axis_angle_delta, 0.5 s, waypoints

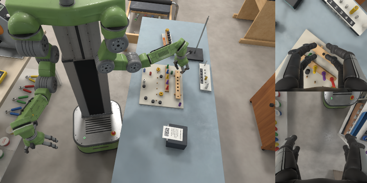R 422 -263 62, 0 0 -100, 0 100 0, 126, tips 18 -74 147, 18 74 147, -18 74 147, -18 -74 147. L 17 658 98, -9 28 -96, 94 35 1, 23, tips 18 20 146, 18 -19 146, -18 -20 146, -18 20 146. Base. Camera 885 128 1143, -56 14 -82, 18 98 5

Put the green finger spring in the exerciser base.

right position: 0.0 -0.1 0.0; rotation: 0.75 -0.66 0.06 0.2
left position: -3.1 -3.0 -0.9; rotation: 0.39 0.23 -0.89 7.5; gripper: 2.3; thumb: 0.0 -0.1 0.0; index: 0.0 0.0 0.0; middle: 0.0 0.0 0.0; ring: 0.0 0.0 0.0
base: 0.0 0.0 0.0
